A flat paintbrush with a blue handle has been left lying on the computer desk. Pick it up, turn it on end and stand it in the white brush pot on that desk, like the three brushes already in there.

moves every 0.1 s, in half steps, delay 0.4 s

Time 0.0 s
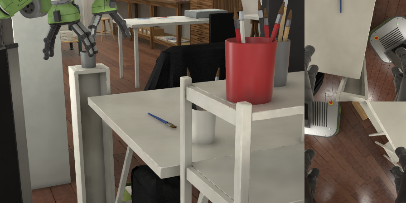C515 R437551605510599506596492474126t518426647i518574647m482574647r482426647e363520621 L460551691512599496411509455126t518574647i518426647m482426647r482574647e387521717

hold
R500502500 L498504501
R500512500e500512500 L498512501e500512500
R498526501e500526500 L500524500e500526500
R498538501e498538501 L500538500e500538500
R500548500e500546500 L500548500e498546501
R500554500e500552500 L498554501e498550501
R500552500e500552500 L500550500e498550501
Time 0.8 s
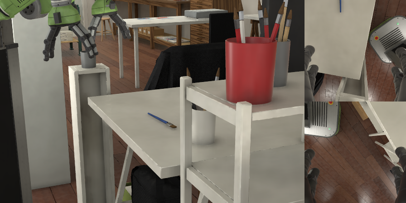C515 R437553605510599506596492474126t518426647i518574647m482574647r482426647e363521621 L460553691512599496411509455126t518574647i518426647m482426647r482574647e386522717

R498544501e500546500 L500544500e500546500
R498540501e500544500 L500542500e500544500
R498540501e500542500 L497542499e500544500
R500542500e500542500 L497542499e500544500
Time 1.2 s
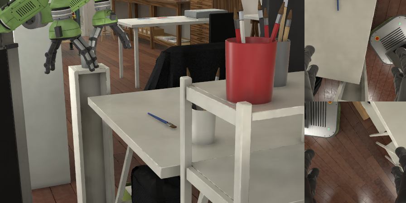C515 R437565605510599506596492474126t518426647i518574647m482574647r482426647e363533621 L460565692512599496411509455126t518574647i518426647m482426647r482574647e386534717

R500546500e500544500 L500544500e500544500
R500544500e500544500 L500544500e500542500
R500542500e500544500 L500542500e500542500
R497540499e500542500 L498540501e500542500
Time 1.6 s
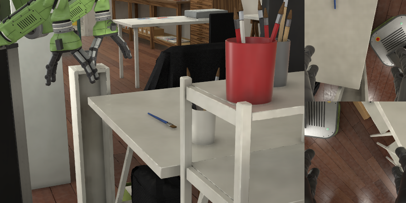C515 R437573605510599506596492474126t518426647i518574647m482574647r482426647e363540621 L460573691512599496411509455126t518574647i518426647m482426647r482574647e386541717

R497540499e500542500 L498540501e500542500
R500540500e500542500 L500540500e500542500
R500536500e500536500 L500536500e502538499
R498526501e503528501 L500526500e503532501
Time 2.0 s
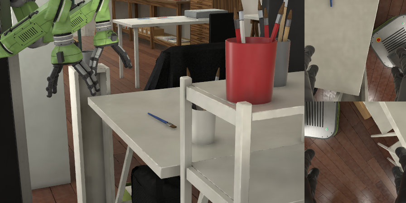C515 R437582605510599506596492474126t518426647i518574647m482574647r482426647e363549621 L460582691512599496411509455126t518574647i518426647m482426647r482574647e386550717

R498512501e503516501 Le503518501
Re500504500
Re500500500 Le500500500
hold
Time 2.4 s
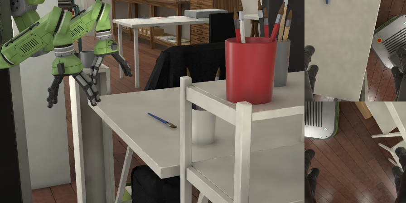C515 R437590605510599506596492474126t518426647i518574647m482574647r482426647e363558621 L460590691512599496411509455126t518574647i518426647m482426647r482574647e386559717

R500500500
hold
hold
hold
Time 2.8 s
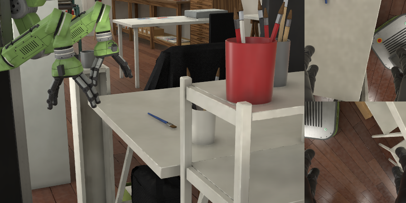C515 R437591605510599506596492474126t518426647i518574647m482574647r482426647e363560621 L461591691512599496411509455126t518574647i518426647m482426647r482574647e387561717

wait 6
L506504494498500497500t500498500i500502500m500502500r500498500
L517506486496500493500t500493500i500507500m500507500r500493500
L531506475492500491500t500488500i500512500m500512500r500488500
L545506463488502486500t500489500i500511500m500511500r500489500
L553506453487502484500t500491500i500511500m500511500r500489500
L557506448486500483500t500494500i500511500m500511500r500489500
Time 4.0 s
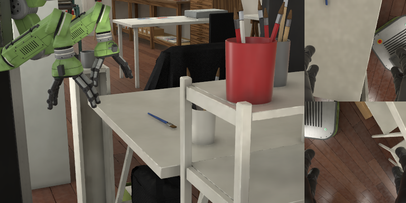C515 R437591605510599506596492474126t518426647i518574647m482574647r482426647e363560621 L461592690514599495411510455126t518573647i518428647m482428647r482573647e387562717

L561508443487500484500t500496500i500511500m500511500r500489500
L563512440488502486500t500495500i500511500m500511500r500489500
L564518437492502491500t500493500i500511496m500511496r500489496e558526476
L566524436t500492500i500511492m500511492r500489492
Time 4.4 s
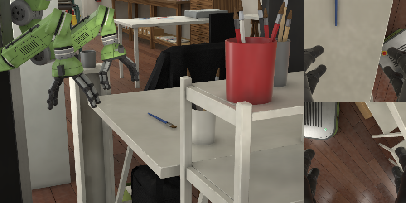C515 R437591605510599506596492474126t518426647i518574647m482574647r482426647e363560621 L472593682523597487412514454101t518559647i518442647m482442647r482558647e393567715

L566526436498500497500t500491499i500512486m500512486r500488486
L564526434t500491496i500511487m500511487r500489487
L562528433t500491492i500504493m500504493r500496493
L560526435499502498500t500491489i500503497m500503497r500497497
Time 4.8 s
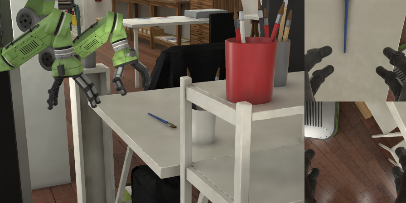C515 R437591605510599506596491474126t518426647i518574647m482574647r482426647e363560621 L485596669530594481413518454079t518551647i518457645m482457645r482543645e403572711

L552522444t500490489i500499500m500499500r500501500
L543518453t500489497i500508497m500508497r500492497
L530512466t500503502i500501499m500501499r500499499
L519508478t500502499
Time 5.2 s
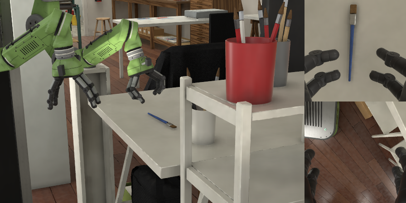C515 R437591605510599506596492474126t518426647i518574647m482574647r482426647e363560621 L499603655530593481413518454055t518539641i518468631m482468631r482532631e418574704

L508504490t500498497i500504499m500504499r500496499
Lt500489495i500514495m500514495r500486495
Lt500498497i500498501m500498501r500502501
hold
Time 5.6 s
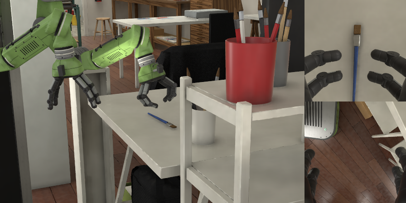C515 R437591605510599506596492474126t518426647i518574647m482574647r482426647e363560621 L508606646530593480413518455045t518533636i518472630m482472630r482528630e427573697

hold
hold
L498498501
hold
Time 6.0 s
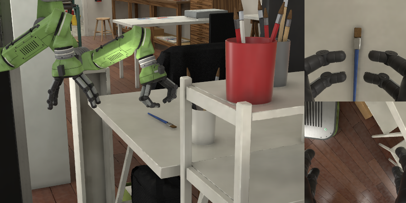C515 R437591605510599506596492474126t518426647i518574647m482574647r482426647e363560621 L509607645530593480413519455035t518528631i518476629m482476629r482524629e428573696

hold
L502506499507500507500t500494500i500505500m500505500r500495500
L507516496515500519500
L512524492520500527500i500505500m500505500r500495500
L515530490526500533500t500498500i500505500m500505500r500495500
L515538490527500535500t500498500
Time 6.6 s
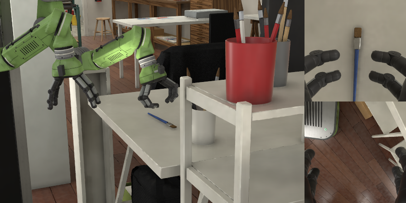C515 R437591605510599506596492474126t518426647i518574647m482574647r482426647e363560621 L509607645530593481413518455044t518530631i518470631m482470631r482530631e429572696

L512542490525498531500
L506540494515498519500t500501499i500503499m500503499r500497499
L500530500504500507500t500497498i500508497m500508497r500492497
L498516504t500501500i500501500m500501500r500499500
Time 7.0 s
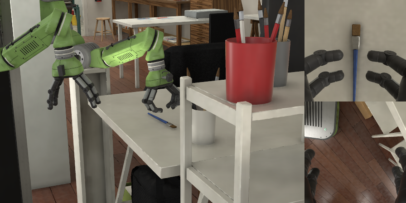C515 R437591605510599506596492474126t518426647i518574647m482574647r482426647e363560621 L511612644513599494410509457033t518524631i518475631m482475631r482525631e440566689

L497504502t500499501i500498501m500498501r500502501
hold
hold
hold
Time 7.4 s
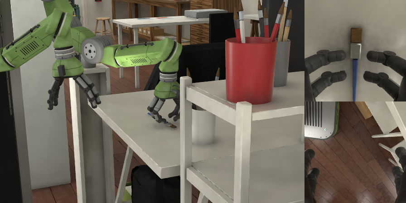C515 R437591605510599506596492474126t518426647i518574647m482574647r482426647e363560621 L512621643497600506410500456027t518523630i518480630m482480630r482520630e450561681

L498504501
L498508501
L498510501e503508498
L500508500e503508498
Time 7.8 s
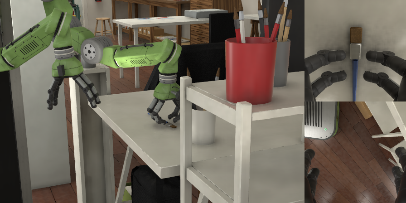C515 R437591605510599506596492474126t518426647i518574647m482574647r482426647e363560621 L512621643497600506410500457028t518522631i518479631m482479631r482521631e449561682

L500508500
L500508500
L498512501
L498498501
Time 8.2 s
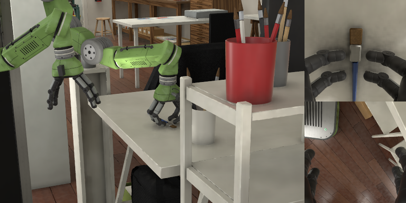C515 R437591605510599506596492474126t518426647i518574647m482574647r482426647e363560621 L512623643497600506410500457028t518522631i518478631m482478631r482522631e449562682

Li500499501
Li500499501
hold
hold
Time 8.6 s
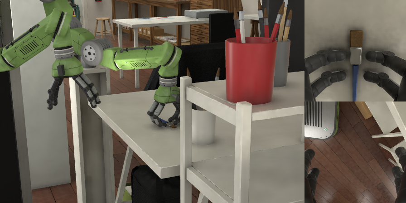C515 R437591605510599506596492474126t518426647i518574647m482574647r482426647e363560621 L512624642498600505410500457027t518522630i518479630m482478631r482522631e450563682

R498498501
Lt500496500i500503500m500503500r500497500
L498502501t500495500i500505500m500505500r500495500
hold
Lt500497500i500505500m500505500r500495500
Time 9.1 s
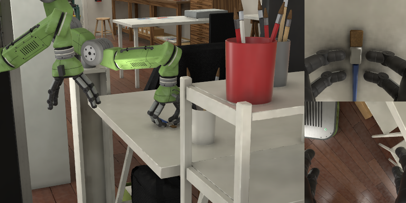C515 R437591605510599506596492474126t518426647i518574647m482574647r482426647e363560621 L512624642497600506410500457028t518522631i518478631m482478631r482522631e450562682

L497502502i500505500m500505500r500495500
Lt500498500m500505500r500495500
L498504501t500497501i500501501m500505500r500495500
Lt500502500i500499500m500505500r500495500
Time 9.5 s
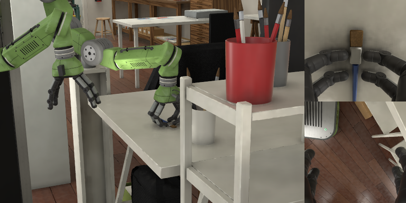C515 R437591605510599506596492474126t518426647i518574647m482574647r482426647e363560621 L512624642498600506410500457019t518517630i518482630m482483631r482517631e449562682

Lm500505500r500495500
L499502503t500501501m500501500r500499500
Lt500497500i500503499m500503498r500497498
L498504501t500495499i500507498m500506496r500494496
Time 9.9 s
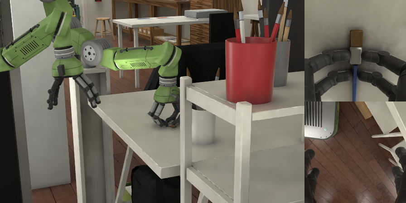C515 R437591605510599506596492474126t518426647i518574647m482574647r482426647e363560621 L512624642498600505410500457014t518515630i518485630m482489631r482511631e449563682

hold
hold
L498494501
L498488501
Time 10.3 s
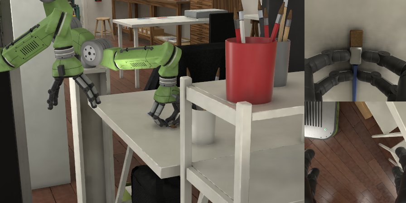C515 R437591605510599506596492474126t518426647i518574647m482574647r482426647e363560621 L512624642498600506410500457013t518515629i518486630m482490630r482510630e449563682

L498476501
L498466501
L498458501
L498460501
L498474501
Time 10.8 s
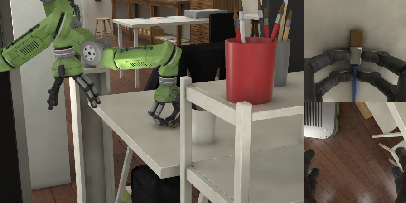C515 R437591605510599506596492474126t518426647i518574647m482574647r482426647e363560621 L512623642497600506410500457013t518515630i518486630m482491630r482510630e449562682

hold
hold
hold
L505488497493502500500
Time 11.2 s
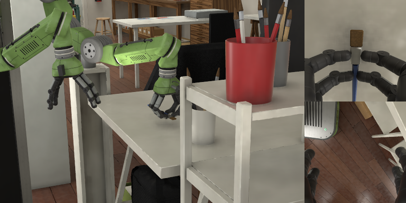C515 R437591605510599506596492474126t518426647i518574647m482574647r482426647e363560621 L512615642498600506410500457013t518515630i518486630m482491630r482510630e449560682

L512474490483502497500
L524458482471504493500
L531444478460506490500
L535434473452506488500t500496498i500506497m500505498r500495498
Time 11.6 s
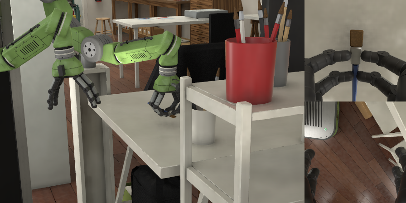C515 R437591605510599506596492474126t518426647i518574647m482574647r482426647e363560621 L512614642497600505410500457013t518515630i518486630m482491630r482510630e450559681

L536428472446506487500
L535426470445506486500
L535424470445506486500
L532426472445508486500
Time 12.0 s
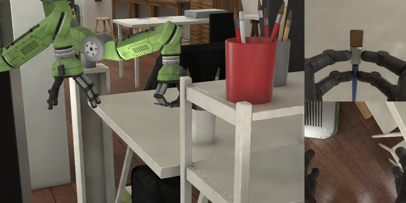C515 R437591605510599506596492474126t518426647i518574647m482574647r482426647e363560621 L518605637503598482408495460013t518515630i518486630m482491630r482510630e450559685

L530426473445506486500
L526426474445506486500
Re502498499 L525426472445506486500e508518519
L522428471445506486500
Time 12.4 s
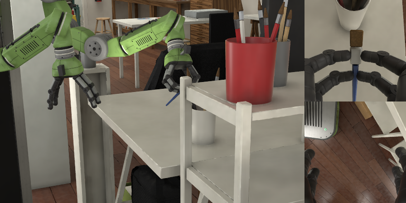C515 R437591605510599506596492474126t518426647i518574647m482574647r482426647e363560621 L527587629511580441405490469013t518515630i518486630m482491630r482510630e452560692

L522428471445504486500
L519428471444504484500
L516436470444502484500
L515446469447502484500
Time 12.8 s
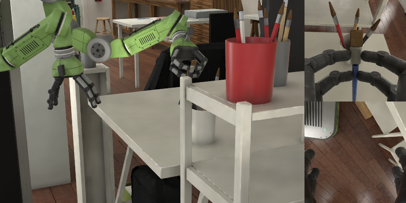C515 R437591605510599506596492474126t518426647i518574647m482574647r482426647e363560621 L532572623514555417403489476013t518515630i518486630m482491630r482510630e453562695

L511458469450500485500
L507476471456500488500
L504496476466500491500
L499504484478498495500
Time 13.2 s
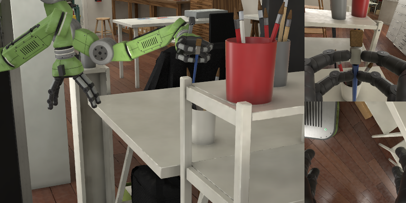C515 R437591605510599506596492474126t518426647i518574647m482574647r482426647e363560621 L536557616516517403402492483013t518515630i518486630m482491630r482510630e454564697

L498508489486498497500
hold
L496500498
hold
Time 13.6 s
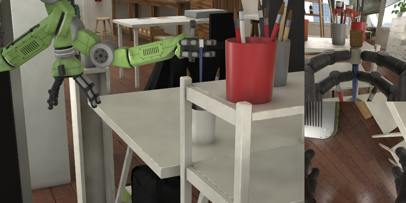C515 R437591605510599506596492474126t518426647i518574647m482574647r482426647e363560621 L539552610516487402401495484013t518515630i518486630m482491630r482510630e455567695

hold
hold
hold
Lt500496497i500506496m500504498r500496498
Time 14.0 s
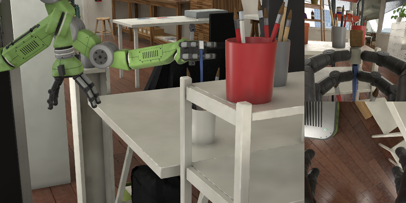C515 R437591605510599506596492474126t518426647i518574647m482574647r482426647e363560621 L538553609516484403401495484013t518515630i518486630m482491630r482510630e455568694

L496498501
hold
L497498499
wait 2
L497512499e502488499
L498528497
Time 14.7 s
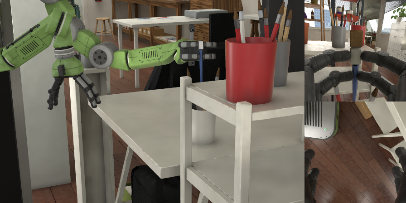C515 R437591605510599506596492474126t518426647i518574647m482574647r482426647e363560621 L538553609516484403401495484012t518515629i518486629m482491630r482510630e455568694

L498548494
L500566493
L500568493499500498500
L499570491
L499566491
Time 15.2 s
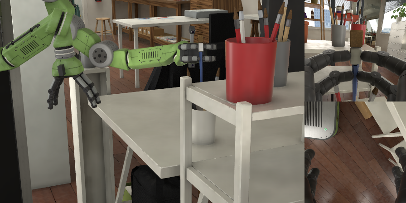C515 R437591605510599506596492474126t518426647i518574647m482574647r482426647e363560621 L538557609516484403401495484012t518515629i518486629m482491630r482510630e455567694

L500562493
L498552494
L498542494
L499530496
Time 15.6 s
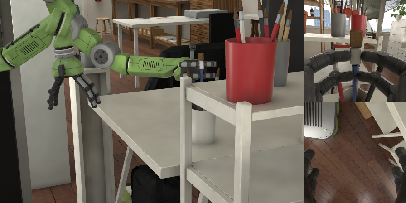C515 R437591605510599506596492474126t518426647i518574647m482574647r482426647e363560621 L538572607516483403401496484012t518515629i518486629m482491630r482510630e457567692

L499518498500500500500t500497499i500505498m500503499r500497499
L498510501t500499500i500502500m500501500r500499500
L498504501t500501500i500499500m500499500r500501500
hold
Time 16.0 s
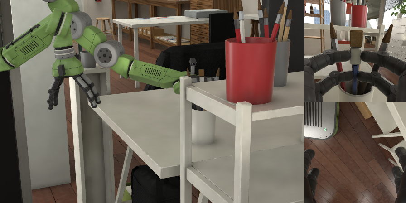C515 R437591605510599506596492474126t518426647i518574647m482574647r482426647e363560621 L539582606516483403401496484012t518515629i518486629m482491630r482510630e460566691

Lt500502499i500498499m500498499r500502499
Lt500502500i500498500m500497500r500503500
Lt500506500i500494500m500493500r500507500
Lt500508501i500491501m500488500r500512500
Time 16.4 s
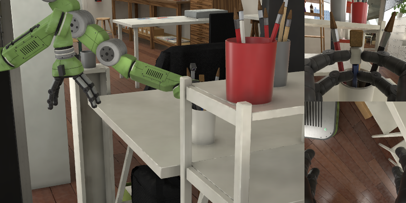C515 R437591605510599506596492474126t518426647i518574647m482574647r482426647e363560621 L539585605516483403401496484015t518516630i518485630m482489631r482511631e462564690

Lt500505501i500494501r500510500
L497498502
L495494510
L495488522
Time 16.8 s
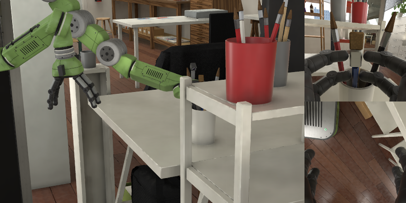C515 R437591605510599506596492474126t518426647i518574647m482574647r482426647e363560621 L539585605516483403401496484026t518522630i518479630m482483631r482518631e462564690

L492478539t500506500i500494500m500494500r500506500
L487470554t500507500i500492500m500493500r500507500
L484466568
L484462575
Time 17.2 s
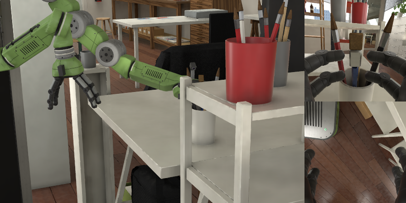C515 R437591605510599506596492474126t518426647i518574647m482574647r482426647e363560621 L539584607516483403401495484031t518524631i518477630m482476630r482524631e461565691

L485460576i500499500
L486460574m500499500
L487466561
L489476545
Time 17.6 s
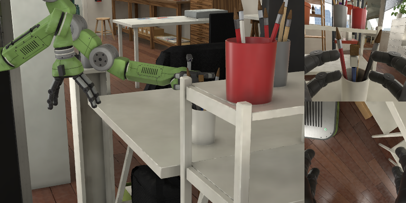C515 R437591605510599506596492474126t518426647i518574647m482574647r482426647e363560621 L536578619517484403401495484045t518530631i518470631m482470631r482530631e454571697

L493486526
hold
hold
hold
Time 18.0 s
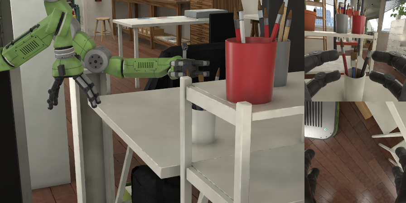C515 R437591605510599506596492474126t518426647i518574647m482574647r482426647e363560621 L534571633517484403401495484046t518531631i518469631m482469631r482531631e448574704

hold
hold
hold
hold
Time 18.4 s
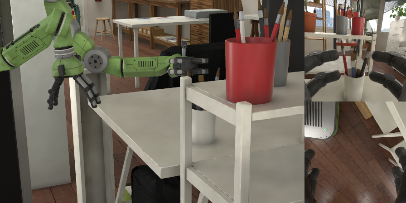C515 R437591605510599506596492474126t518426647i518574647m482574647r482426647e363560621 L534570635516483403401495484046t518531631i518469631m482469631r482531631e447574705

hold
hold
hold
hold
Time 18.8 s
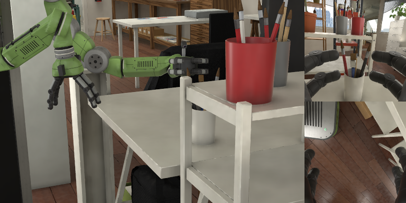C515 R437591605510599506596492474126t518426647i518574647m482574647r482426647e363560621 L533570635516483403401496484046t518531631i518469631m482469631r482531631e447574705

hold
hold
hold
hold
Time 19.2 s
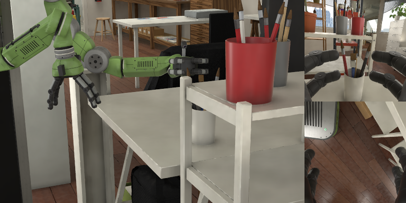C515 R437591605510599506596492474126t518426647i518574647m482574647r482426647e363560621 L534570635516483403401496484046t518531631i518469631m482469631r482531631e447574705

done
